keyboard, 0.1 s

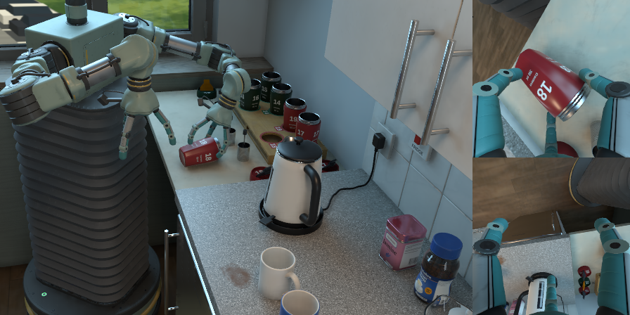R -203 703 1251, 0 100 0, 40 0 92, 142, tips 0 -82 147, 71 41 147, -71 41 147. L -45 912 1617, -39 90 -19, 2 22 98, 101, tips 0 57 147, 51 -29 147, -52 -30 147. Base. Camera 1827, 3 51 86, 100 -6 0

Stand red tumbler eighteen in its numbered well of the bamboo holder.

L> f1 x6 index -2 1 0 middle 2 1 0
